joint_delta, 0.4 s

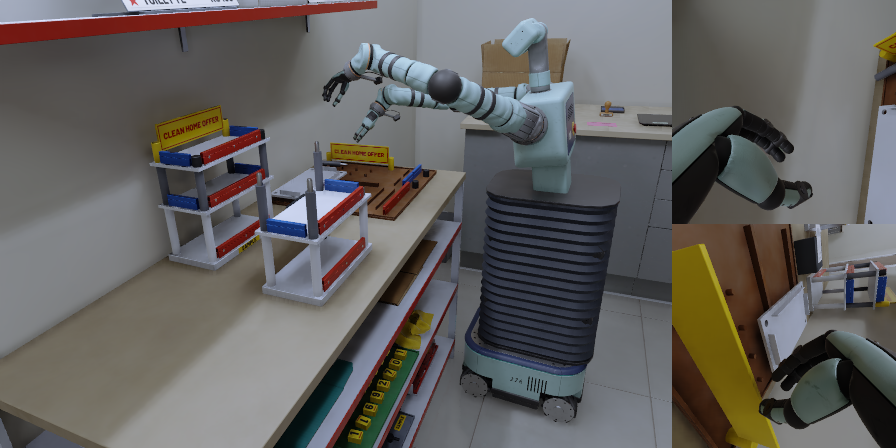R joints 94 17 -52 43 100 -61 -50, 699 73 1005, 57 3 -82, -6 100 0, 20, tips 13 23 104, 18 56 105, 3 56 105. L joints 122 81 -95 79 109 -58 9, 656 358 1205, 38 27 -88, -85 48 -22, 33, tips 12 -17 105, 17 -62 105, 4 -62 105. Torso joints 211. Base. Camera -177 1835 1507, 45 -80 -40, -88 -48 -5

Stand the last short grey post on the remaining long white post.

R491490500491492513488501t500500500i500500500m500500500 L500500500500500500500501t500500500i500500500m500499500 B500500500
